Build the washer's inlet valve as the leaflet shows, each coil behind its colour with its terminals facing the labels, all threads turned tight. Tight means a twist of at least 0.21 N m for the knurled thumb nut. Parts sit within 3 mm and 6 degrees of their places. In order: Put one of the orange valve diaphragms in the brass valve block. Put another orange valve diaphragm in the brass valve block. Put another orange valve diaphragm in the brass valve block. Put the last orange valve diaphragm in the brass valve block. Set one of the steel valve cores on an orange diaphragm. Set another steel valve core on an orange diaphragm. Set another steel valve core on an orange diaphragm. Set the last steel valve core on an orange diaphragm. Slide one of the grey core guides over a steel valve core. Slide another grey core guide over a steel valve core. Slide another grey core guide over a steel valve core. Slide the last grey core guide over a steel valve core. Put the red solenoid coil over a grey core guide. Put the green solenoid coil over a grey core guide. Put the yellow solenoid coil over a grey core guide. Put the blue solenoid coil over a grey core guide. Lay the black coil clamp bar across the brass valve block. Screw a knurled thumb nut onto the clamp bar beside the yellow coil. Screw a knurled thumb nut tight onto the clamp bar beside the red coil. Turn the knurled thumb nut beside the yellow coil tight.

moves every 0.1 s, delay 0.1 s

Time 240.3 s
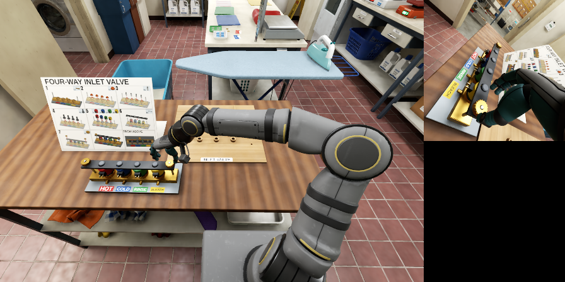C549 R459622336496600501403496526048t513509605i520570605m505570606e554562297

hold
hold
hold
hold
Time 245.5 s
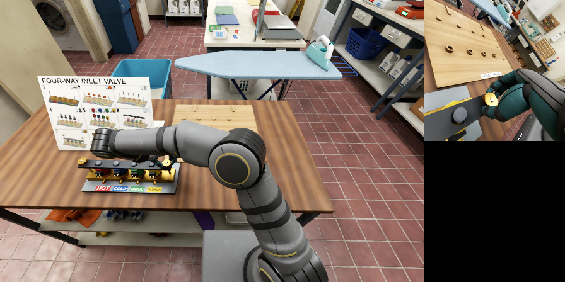C549 R459628336503600502587496549022t512521604i522555605m505556607e509565296

R501500500500485500500t500498500i500502500m500502500e511492498
R501500500500469500500t500497500i500502500m500502500
R502500500500456500500t501494500i499508500m500508499
R502500500500450500500i499507500m500506499
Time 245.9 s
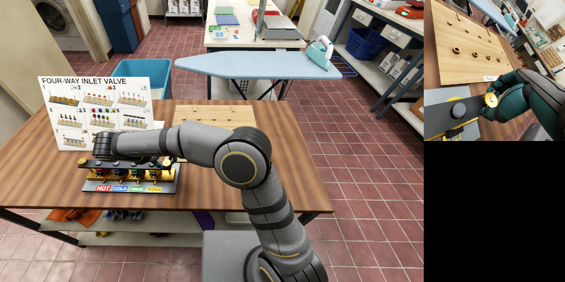C549 R459629336503600502577496563027t512519604i522558606m505559607e511564296

R502500500500448500500t501497500i498505500m500504499
R501500500500447500500t500499500
R501499500500447500500e534477468
R501499500500447500500
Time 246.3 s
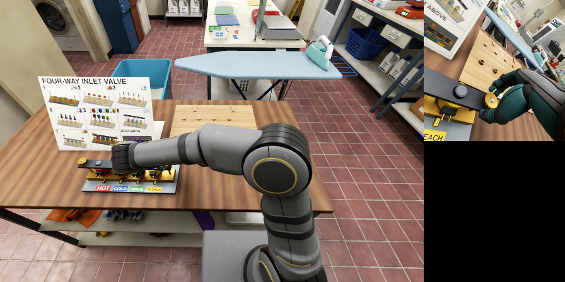C549 R459629336501600503533497594036t513515604i520564606m505564606e521555289

R502499500500448500500
R502500500500450500500
R501500500500463500500
hold
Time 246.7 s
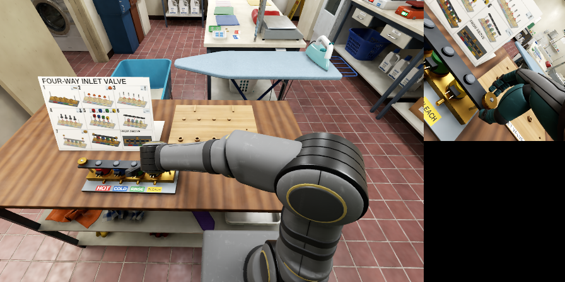C549 R459629336500600503480497598036t513515604i520564606m505564606e530549278

R500499501500490501500
hold
hold
hold
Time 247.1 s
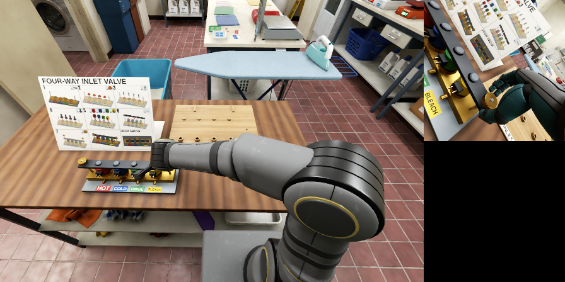C549 R459629336499600503467497594036t513515604i520564606m505564606e531548274

hold
R501500501t500503500i500496500m500497500
R502500501500501500500t500505500i500494500m500494500
Ri500494500
Rt500504500i500494500m500494500
R501500501t500504500i500494500m500494500
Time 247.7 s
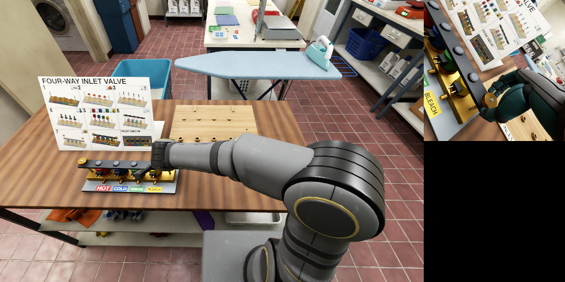C549 R459629336499600503467497594028t513519604i520559606m505559606e531548274

R501500501500501500500i500494500m500494500
R501500500500510500500i500497499m500498499
R501500500500519500500t501512497i499493498m500494497
R500500500500527500500t502521493i498489496m499491495
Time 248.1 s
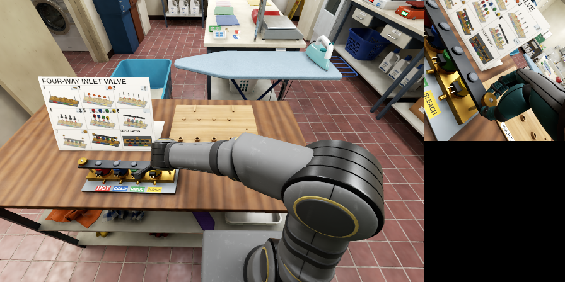C549 R459629336499600503469497595023t513520605i520555606m505556606e531548274

R500500500501531500500t502523492i498487496m499489495
R501500500501533500500t504523492i498486495m499487495
R501499501501533500500
R502499501500533500500
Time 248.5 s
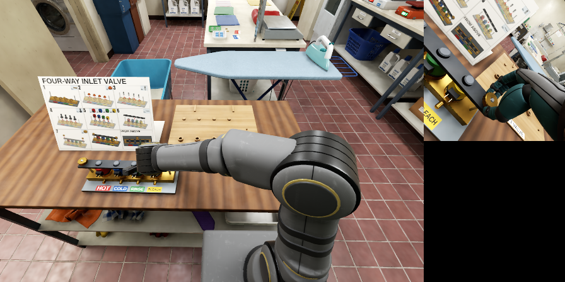C549 R459629336500600504498496600019t509523604i521554605m505555605e528550280

R502499500500533500500t509523492i497488496
R502499500500534500500
R502499500500534500500t513523492
R499500500500533500500e477519522
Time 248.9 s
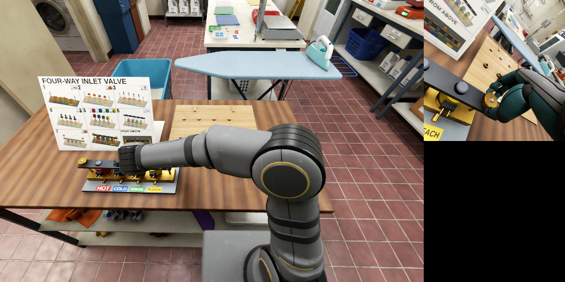C549 R459629336501600504532496595017t506523603i521553605m504553605e523554287

R499500500500533500500t514523492i496487496m500490496
R499500500500533500500
R499499500500534500500t517523492i496486495
R497499501500533500500
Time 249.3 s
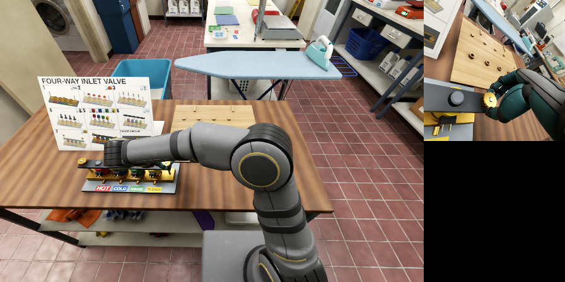C549 R459629336502600503563496578015t505525603i520554606m505551604e516559293

R497499502500532500500
R496499502500523501500t519521492i498484494m500494497
R496499504500514501500t509518494i499487496m500494497
hold
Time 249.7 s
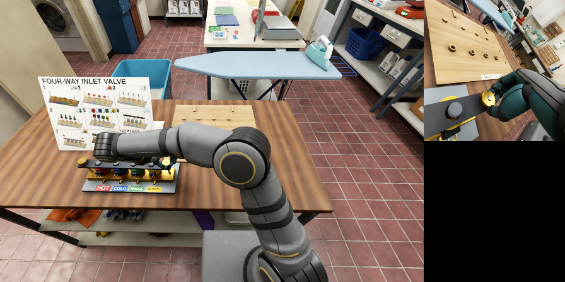C549 R459629336504600502584495553011t505528602i520555606m505548603e509565297

hold
hold
hold
R498496501t511512496i498489496m500497498
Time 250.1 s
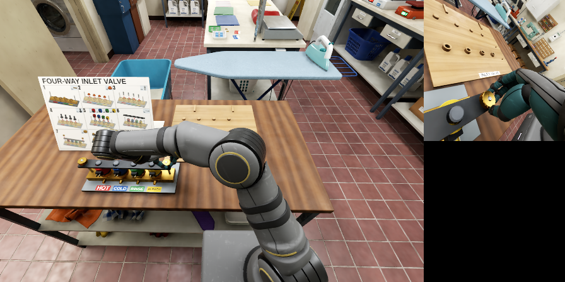C549 R459629336504600502587495548008t503530602i521554606m505548603e508566297

R499492499t510502500i499497498m501504500
R500487498t508490503i500506500m501512502
R501483497t507485503i500508500m501514502
R501486498t509485502i499508500m500512502
Rt505491501
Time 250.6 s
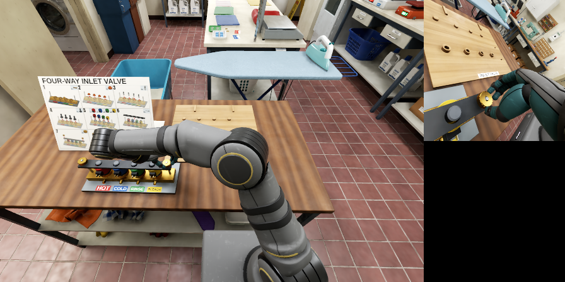C549 R460626335504600502587496549023t509523604i521559606m505558605e510564296

Rt503497500i499502500m500502500
R501498500500498500500
R501499501500486500500t499501500i500499500
R500499502500471500500e518486492
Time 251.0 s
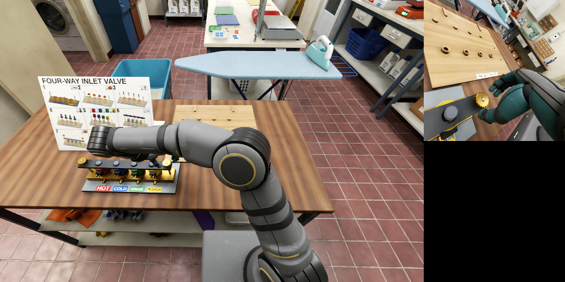C549 R460624334503600502587496549037t513514605i520564606m505564605e510563295

R500499503500459500500
R499499504500453500500
R499499503500451500500
R499499503500451500500
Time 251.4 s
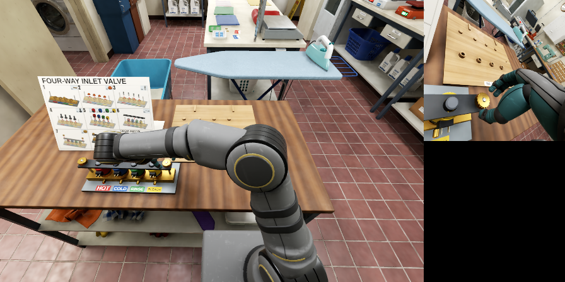C549 R459624335502600503566496575036t512515605i520564606m505563605e516558292

R500499503500451500500
R500500503500453500500
R500504502500465500500
R500509501500479500500
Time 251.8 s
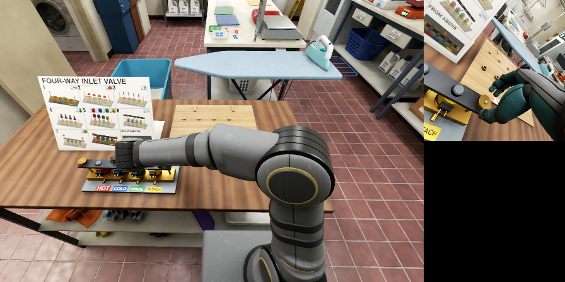C549 R459624336501600504520496598036t512515605i520563606m505563605e526552283

R500512501
R501513501
hold
hold
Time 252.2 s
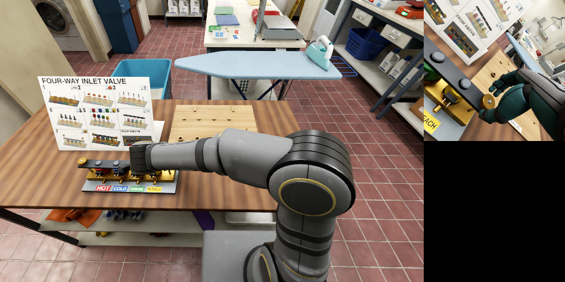C549 R459627336500600504501496600036t512515605i520563606m505563605e528550280

hold
hold
hold
R501500501t500506500i500494500m500495500
R502500501500500501500
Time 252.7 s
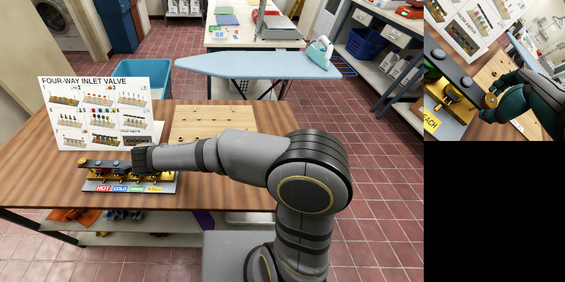C549 R459629336500600504501496600036t512515605i520563606m505563605e527551281

Ri500494500m500495500
Rt500505500i500494500m500495500
Rt500500499i500494500m500495500
R501500501500501500500i500499500m500495500
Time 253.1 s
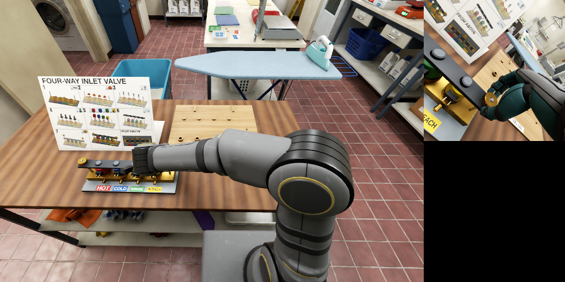C549 R459629336500600504501496600024t513520605i520557606m505557605e528550280

R501500501500508500500t500503499i500497499m500499499e498504510
R501500500500515500500t501513498i499494498m500497498
R500500500499522500500t502521495i499490497m499493497
R501499500500525500500t502519495
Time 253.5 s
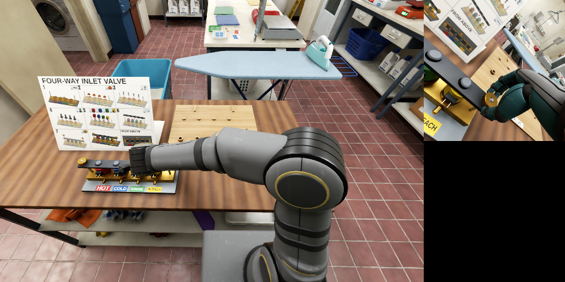C549 R459629336500600504510496599022t512521604i520555606m506556605e527551282

R501499501500527500500i499490497
R501499501500527500500t505520494i498489497m500491497
R501499501500527500500t507522493i497488496m500490496
R501500501500527500500t509524492i497487496m500489496
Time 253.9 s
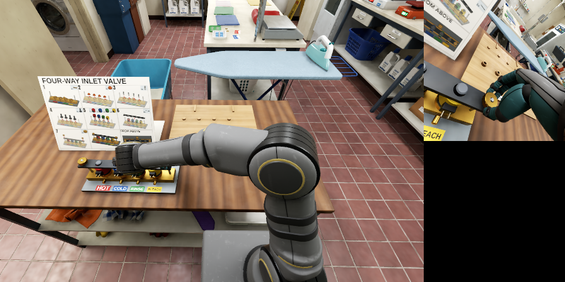C549 R459629336501600503537497593019t508522604i521554605m505555605e523554288

R501500501500527500500m500489495
R501500500500527500500i498488496
R502499500500527500500t509525491
R501500500500526500500
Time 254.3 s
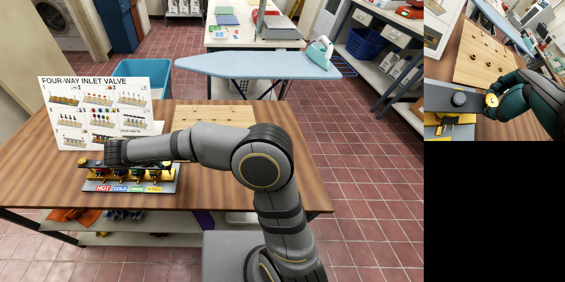C549 R459629336501600503561497579019t507522604i521553605m506555605e517558292

R501499500500520500500t513525491
hold
Rt516524491m499487495
hold
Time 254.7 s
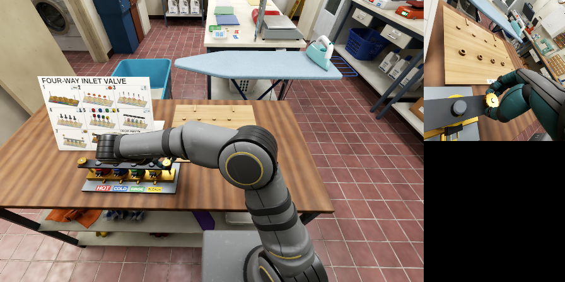C549 R459629336502600503575497566018t506523604i522553605m506556605e513562294

hold
Rt512519494i497491497m498490496
R502499500t504506499i499497499m499496499
Rt499500500i500501500m500501500
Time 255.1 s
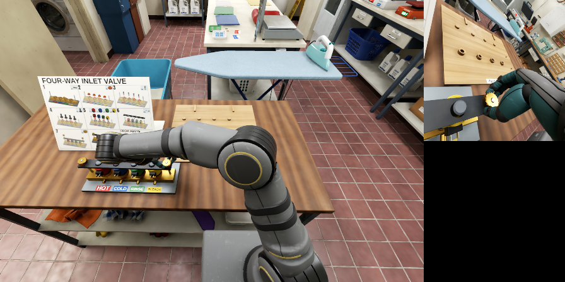C549 R459629336502600503576497565019t508523604i522553605m506556605e513562295

Rt499499500
Rt499499500i500502500m501502500
R501499500t500498500i500502500m500503500
Rt501495500i500506500m500506500
Rt504489500i499512500m500510500
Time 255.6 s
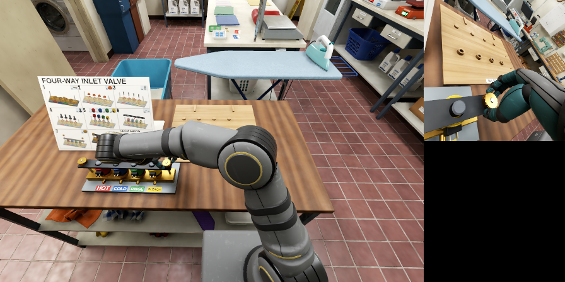C549 R459629336502600503576497565024t507520604i522556606m506559606e512562295

Rt504489500i498513500m500510500
Rt504492500i498509500m499506500
hold
hold
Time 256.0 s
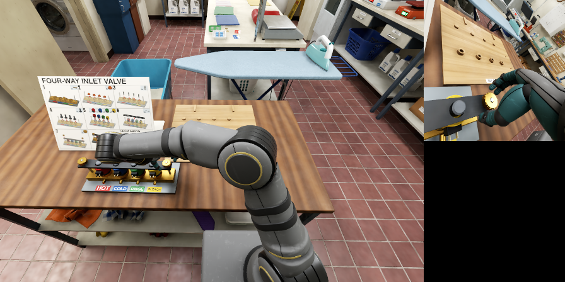C549 R459628336502600503576497565046t511510604i521569606m506569606e512562295

R501488500
R502476501t501500501
R506460502e509491493
R514450505t501500500
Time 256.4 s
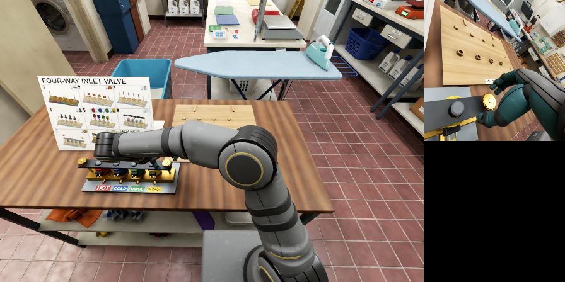C549 R459626336502600503576497565048t512509604i520570606m505569606e513561294

R528451511
R541459516
R552470520
R557479521
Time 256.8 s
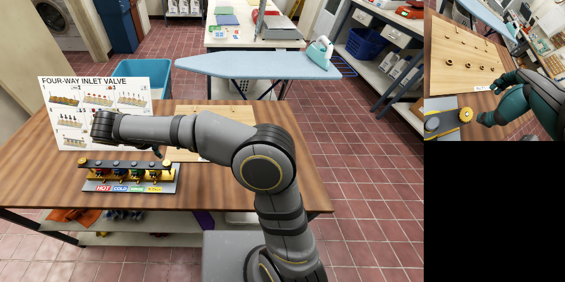C549 R465612339502600503576497565048t513509604i520570606m505569606e519557290

R552486519
R542491515
R527495510
hold
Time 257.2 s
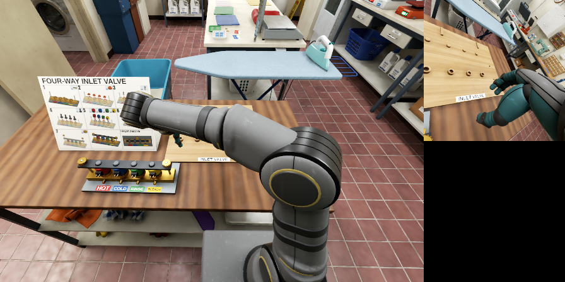C549 R480607344502600503576497565048t513509604i520570606m505569606e527551282

hold
R503499501
hold
hold
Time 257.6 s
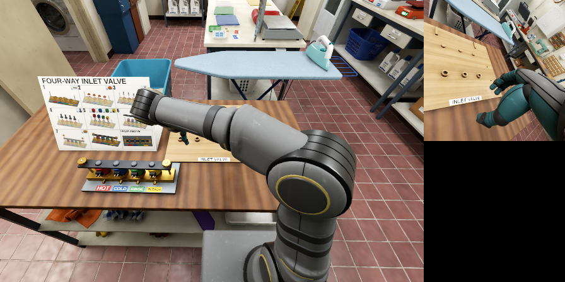C549 R484606346502600503576497565048t513509604i520570606m505569606e528550280

hold
hold
hold
hold
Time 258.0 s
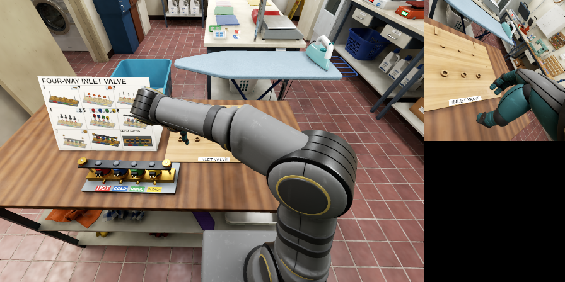C549 R484606346502600503576497565048t513509604i520570606m505569606e528550280

hold
hold
hold
hold
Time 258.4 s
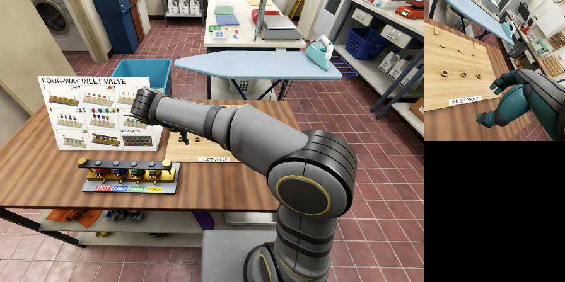C549 R484606346502600503576497565048t513509604i520570606m505569606e528550280

done
